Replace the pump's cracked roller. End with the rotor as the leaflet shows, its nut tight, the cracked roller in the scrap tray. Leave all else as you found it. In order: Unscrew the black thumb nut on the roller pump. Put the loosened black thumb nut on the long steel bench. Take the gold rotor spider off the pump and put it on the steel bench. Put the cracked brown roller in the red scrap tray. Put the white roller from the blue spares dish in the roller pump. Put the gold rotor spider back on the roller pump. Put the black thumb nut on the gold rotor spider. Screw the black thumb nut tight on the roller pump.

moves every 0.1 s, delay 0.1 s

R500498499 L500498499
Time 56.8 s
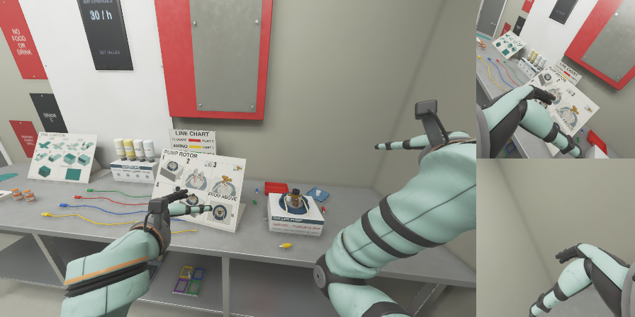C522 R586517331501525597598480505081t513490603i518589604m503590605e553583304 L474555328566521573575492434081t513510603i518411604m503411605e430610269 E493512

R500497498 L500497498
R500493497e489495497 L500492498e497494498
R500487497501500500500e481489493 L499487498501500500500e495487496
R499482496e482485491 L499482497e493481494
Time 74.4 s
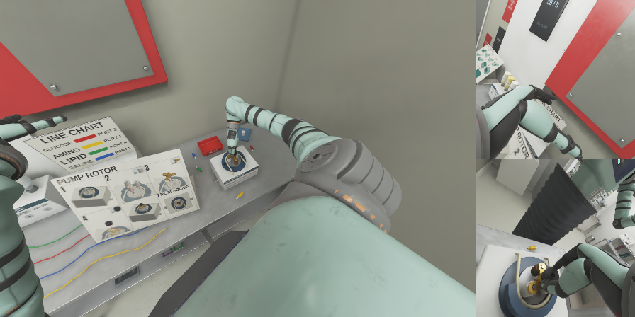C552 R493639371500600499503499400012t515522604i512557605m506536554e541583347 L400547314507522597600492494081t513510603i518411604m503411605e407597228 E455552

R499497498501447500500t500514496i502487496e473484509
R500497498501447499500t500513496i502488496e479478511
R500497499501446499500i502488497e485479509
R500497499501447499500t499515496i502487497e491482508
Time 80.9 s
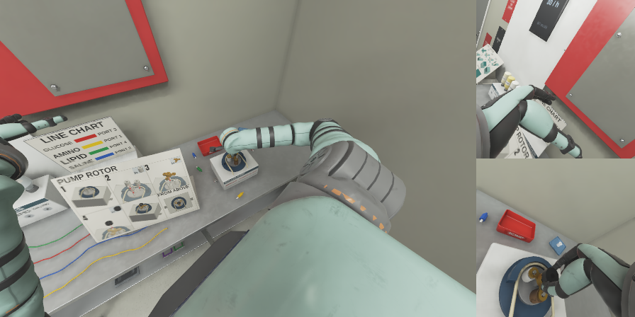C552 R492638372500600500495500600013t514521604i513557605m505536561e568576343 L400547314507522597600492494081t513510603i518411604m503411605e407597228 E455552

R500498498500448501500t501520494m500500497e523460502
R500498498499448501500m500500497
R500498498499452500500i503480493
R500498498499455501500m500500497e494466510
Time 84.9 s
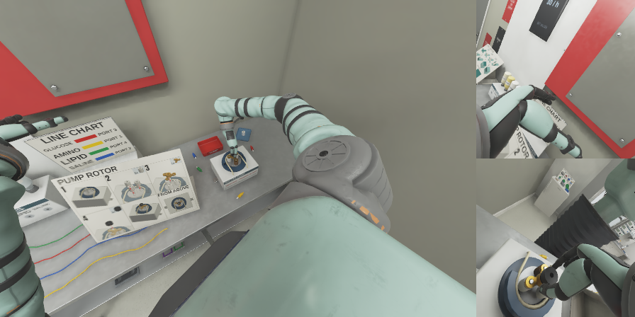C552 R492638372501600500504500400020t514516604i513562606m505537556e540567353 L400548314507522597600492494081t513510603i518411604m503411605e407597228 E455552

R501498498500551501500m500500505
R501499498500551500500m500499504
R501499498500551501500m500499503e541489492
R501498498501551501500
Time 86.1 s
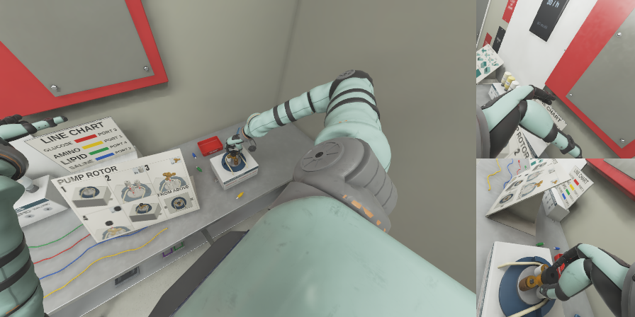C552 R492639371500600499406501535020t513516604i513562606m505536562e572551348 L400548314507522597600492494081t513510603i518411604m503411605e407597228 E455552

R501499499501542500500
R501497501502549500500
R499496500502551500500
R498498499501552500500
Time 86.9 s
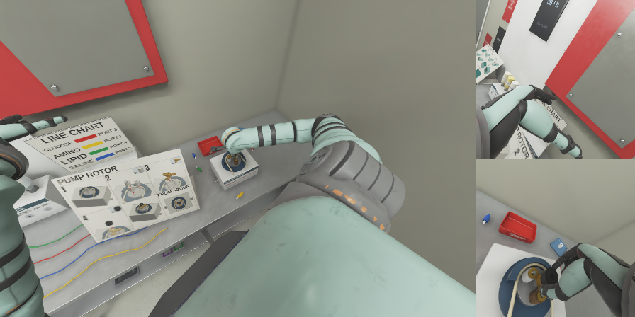C552 R493638372499600500518500598020t513516604i513562606m505536562e563580344 L400547314507522597600492494081t513510603i518411604m503411605e407597228 E455552

hold
hold
R500498497
hold
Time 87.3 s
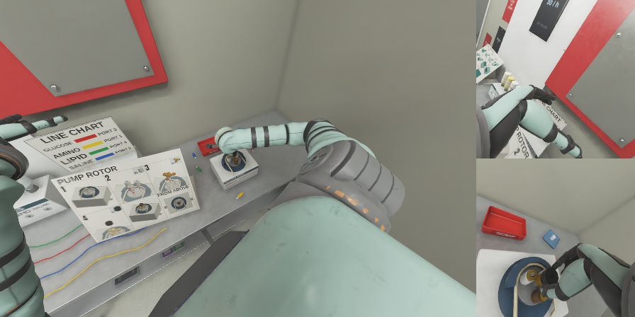C552 R492638372500600500526500597020t513516604i513562606m505536562e560582344 L400547314507522597600492494081t513510603i518411604m503411605e407597228 E455552

hold
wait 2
R500500499
hold
hold
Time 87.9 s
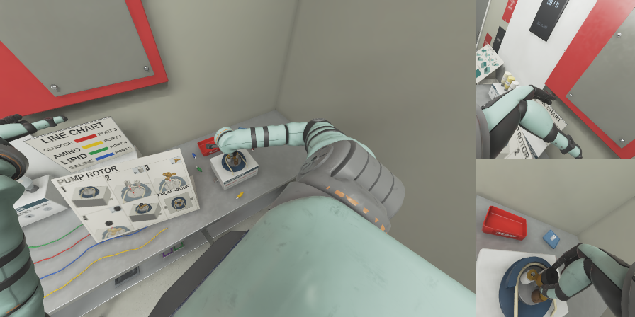C552 R492639372500600500526500597020t513516604i513562606m505536562e560582344 L400547314507522597600492494081t513510603i518411604m503411605e407597228 E455552

R500498498t500501500i500499500
R500498498500498500500t500505500i500495500
R500498498500495500500
R500498499501487500500t500505500i500495500
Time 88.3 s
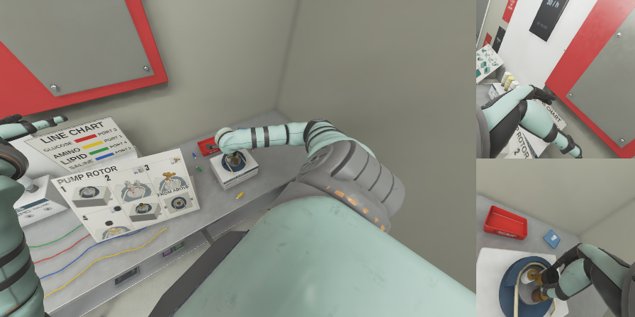C552 R492639372500600500522500598016t513520604i513559606m505536562e561581344 L400547314507522597600492494081t513510603i518411604m503411605e407597228 E455552

R500498499500478500500t500501500i500497499
R500498498500466500500t501508498i501491497m500500499
R500498498500456501500t501516496i502484495m500500497
R500498498500450501500t501519494i503481494
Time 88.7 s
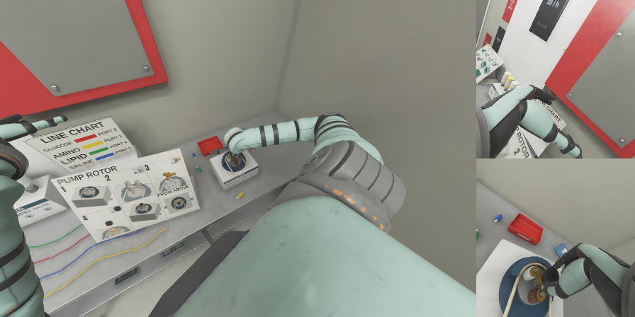C552 R492639372500600500473500596013t514522604i513557605m505536561e570572344 L400547314507522597600492494081t513510603i518411604m503411605e407597228 E455552

R500498498499447501500t500518494m500500497
R500498498499450500500t500519494i502480494m500500497e508463505
R500498498499454501500t501518494
R500498499499461501500m500500497e489467511
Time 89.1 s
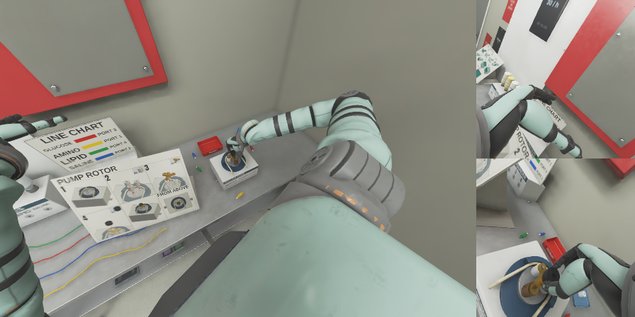C552 R492639371501600499414501552012t512523604i512557605m505536557e573557346 L399547314507522597600492494081t513510603i518411604m503411605e406597228 E455552

R500498499500470501500
R501498500500475501500
R501498500500477500500i503482494m500500498
R500498500500476500500t501517495i503483494e500516499
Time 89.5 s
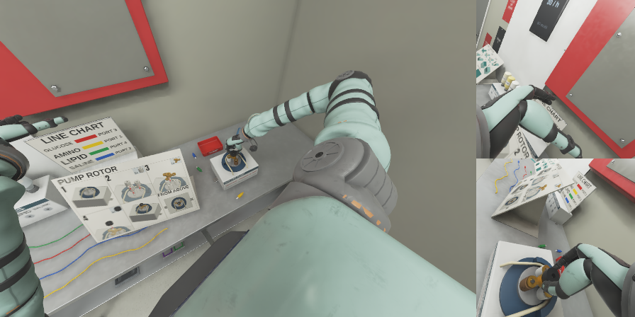C552 R493639372500600500401500513012t514522604i512557605m506537555e569550349 L400548314507522597600492494081t513510603i518411604m503411605e407597228 E455552

R500498500500465500500t499516495m500501498
R500498499500453500500i503484495
R500498499499447500500t499518494i503482494
R499498499499446500500t499519494i503481494
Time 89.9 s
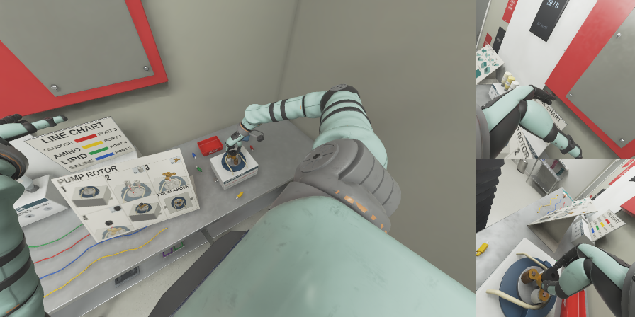C552 R492639372500600500413500450013t514522604i513557605m506537553e564561350 L400547314507522597600492494081t513510603i518411604m503411605e406597228 E455552

R499498499500446500500
R499497499500445500500
R499497499500445499500i503480493e451508509
R499498498501446499500
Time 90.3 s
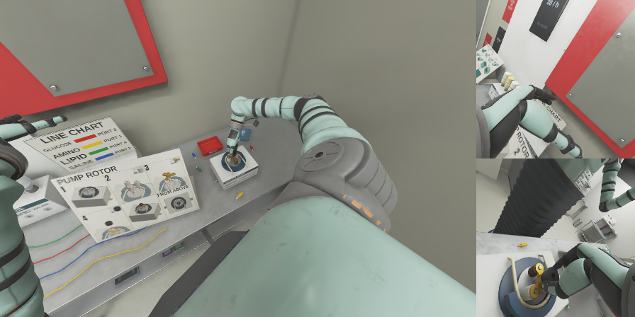C552 R492639372499600499478499402012t514522604i512557605m506537553e546567353 L399547314507522597600492494081t513510603i518411604m503411605e407597228 E455552

R499498498501446499500
R499497498501446498500
R499497498501445499500
R499498498501445499500e481497501
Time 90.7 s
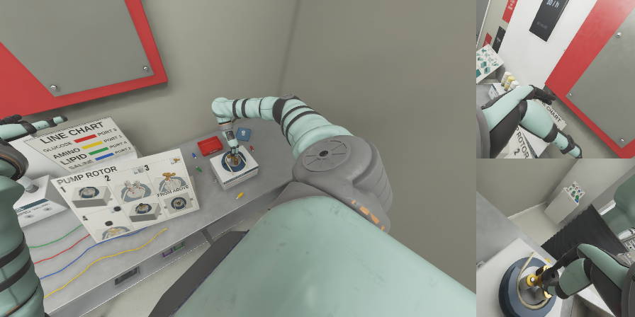C552 R493639371499600500557500418013t514522604i512557605m506537553e534568353 L400547314507522597600492494081t513510603i518411604m503411605e407597228 E455552

R499498498501446499500
R499497498501447499500
R499497498501454499500
R499498498501464499500
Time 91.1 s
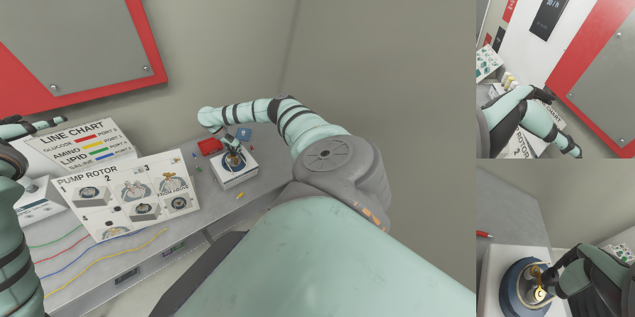C552 R493639372500600500598500481013t514522604i512557605m506537553e533568353 L400547314507522597600492494081t513510603i518411604m503411605e407597228 E455552

R499497498500479500500t498519494
R499497498500492500500
hold
hold
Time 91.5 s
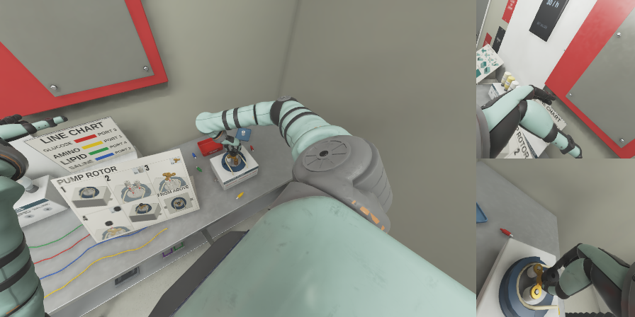C552 R493639372500600499600500500012t513522604i512557605m506537553e534569353 L400547314507522597600492494081t513510603i518411604m503411605e407597228 E455552

R499497497501507500500t499510497i502489497
R499497497501515500500t500501500i500499500
R499498497501525500500t501499500i500501500
R499498498500535500500t501498500i500501500
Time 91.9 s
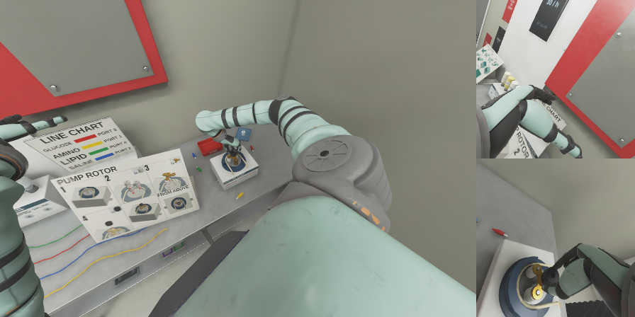C552 R492639371500600500598500478015t513521604i512558605m506537553e532568353 L400547313507522597600492494081t513510603i518411604m503411605e407597228 E455552

R500497498500543500500i500502500
R500498499500549500500t500497500i500502500
R500498500500551500500t500496500i499503500
R501498499500551500500i500502500
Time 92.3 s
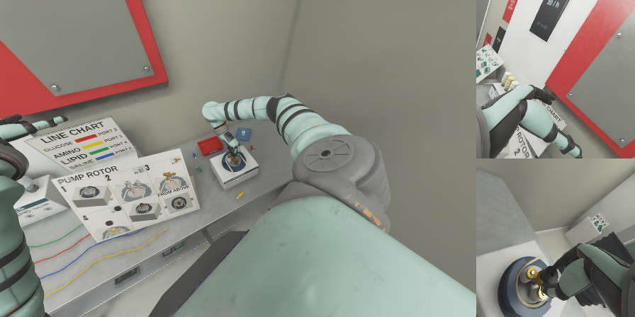C552 R492638372500600500559499419019t513518604i512561605m506537553e532567354 L400547314507522597600492494081t513510603i518411604m503411605e407597228 E455552

R502498499500551500500m500499504
R502498499500551500500t500499500m500500505
R501498498500551500500m500500506
R501498498500551500500m500500505
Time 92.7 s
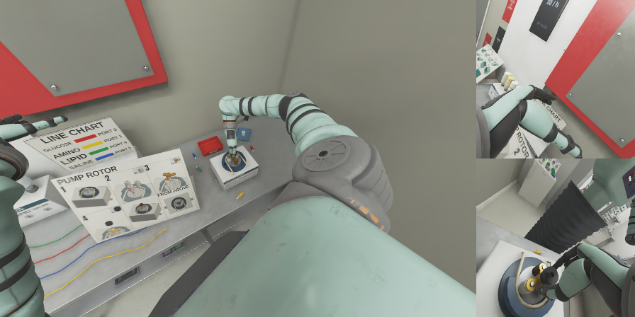C552 R492638371501600499484500401021t513516604i513562605m506537558e544566353 L400547314507522597600492494081t513510603i518411604m503411605e407597228 E455552

R501498498500551501500m500500504
R501498499501551501500e541489492
R501498499501551500500m500500502
R501499498500551501500
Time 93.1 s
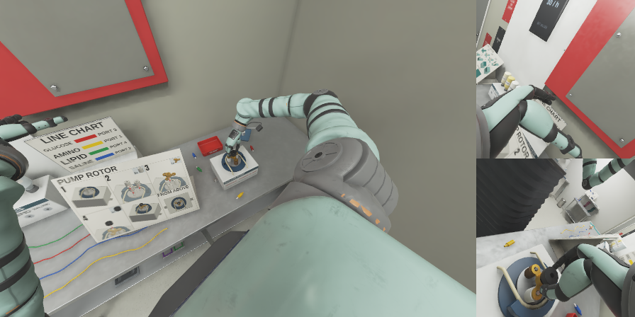C552 R492638372501600500419501441021t513516604i513562605m506537562e561561350 L400547314507522597600492494081t513510603i518411604m503411605e407597228 E455552

R500499498501551501500
R501499498501549500500e515470497
R500498497501538501500
R499497497501527502500
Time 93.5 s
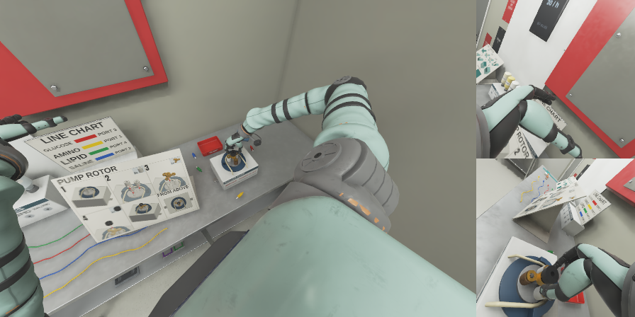C552 R492639372501600500400501508021t513516604i513562605m506537562e568550349 L399547314507522597600492494081t513510603i518411604m503411605e406597228 E455552

R499497496500522501500
R499498496499520501500e508507495
R500499497500524500500e517522490
R502499498500535499500
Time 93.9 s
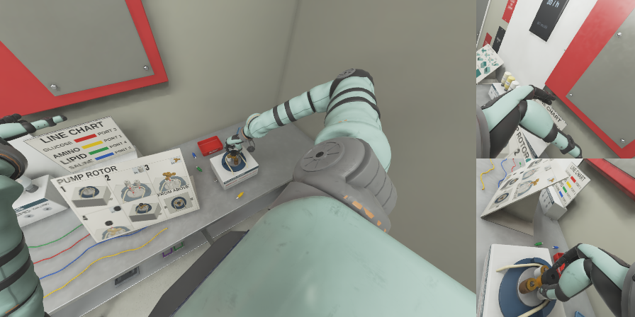C552 R492638371501600499409501541021t513516604i513562605m506537562e572552348 L400547314507522597600492494081t513510603i518411604m503411605e407596228 E455552

R501497500501544500500
R499498500502549500500
R498497500502551500500
R499498499501551500500
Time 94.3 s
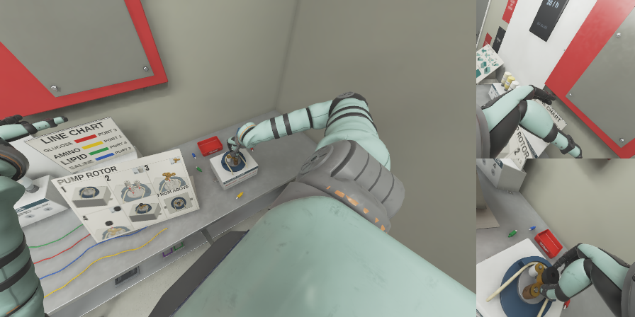C552 R492638372499600499458501591021t513516604i513562605m506537562e571565346 L399547314507522597600492494081t513510603i518411604m503411605e406597228 E455552

R499499498501550499500
R500498498501543499500
R500498498501532499500
R500499498500518498500
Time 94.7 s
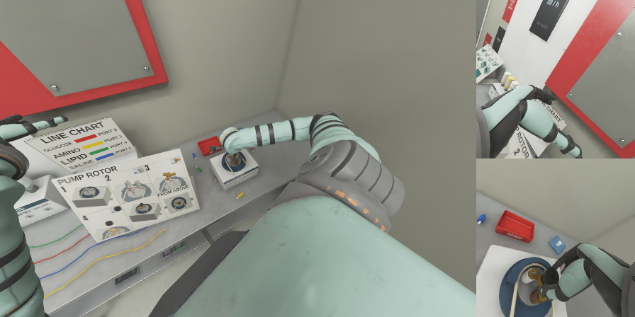C552 R493638372498600500521500598021t513516604i513562605m506537562e562578345 L400548314507522597600492494081t513510603i518411604m503411605e407597228 E455552

R500499497500506498500
hold
R500498498
Rt500502500i500497500
R500498498500498500500t500504500i500495500
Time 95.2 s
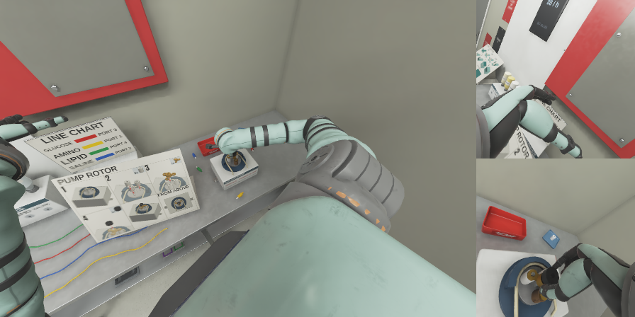C552 R492638372500600500526500597021t513516604i513562605m506537562e560580345 L400547314507522597600492494081t513510603i518411604m503411605e407597228 E455552

R500499498500494500500t500504500i500494500
R500499499500486500500t500504500
R500498499500478500500t499503501i500499500
R500498498500467500500t499500500e521476501
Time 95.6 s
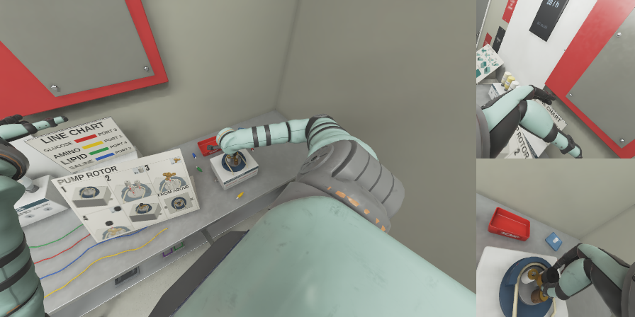C552 R492639372500600500511500599015t513520604i512558606m506537562e564576345 L400548314507522597600492494081t513510603i518411604m503411605e407597228 E455552

R500498498500456500500t500506499i501491498m500500499
R501498498500450501500t501513496i503482495m500500497
R501498498499448501500t501519494i504477492
R501498498499450500500m500500497
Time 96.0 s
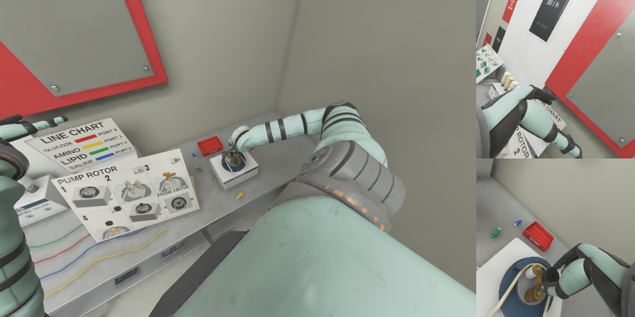C552 R492639372501600500446500584014t514521604i513558606m506537561e573562345 L400548314507522597600492494081t513510603i518411604m503411605e407597228 E455552

R500498498499454501500t500518494i503477492m500500497e498467507
R500497498499461501500
R501497499500471501500t502518495i502479493m500500497
R501497500500478501500
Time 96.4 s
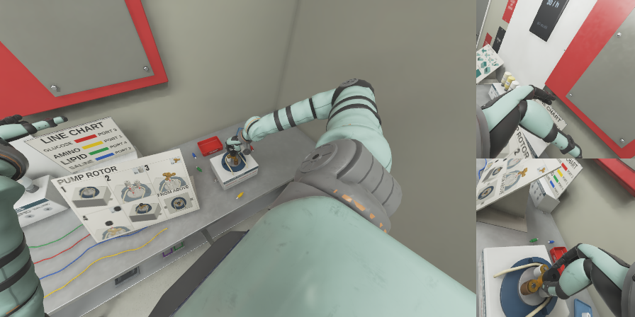C552 R492639371500600500406501534013t513521604i513556605m506537557e570550348 L399547314507522597600492494081t513510603i518411604m503411605e407597228 E455552

R501497501500479500500
R501497500500479500500t500517495i503480493m500500498e499512500
R500498500500471500500t497515496i502482495m500500498e504526496
R501498500499458500500t496513496i502485495m500500498
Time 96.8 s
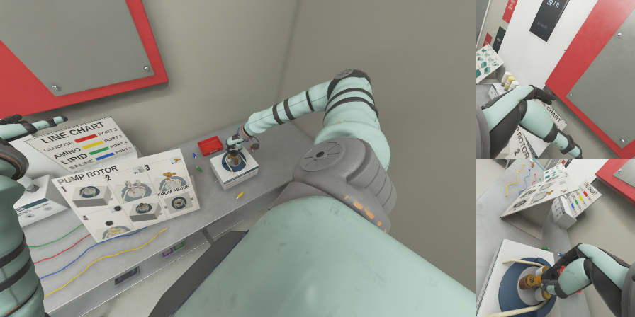C552 R493638372501600501400501501013t516521604i513556605m506537555e570553349 L400547314507521597600492494081t513510603i518411604m503411605e407597229 E455552

R500497500499449500500t496511497i502486496m500501498
R499498500499446501500t496508498i502487497
R499497500499446500500t497507498i502488497
R499497500500446500500t497509498i502486497
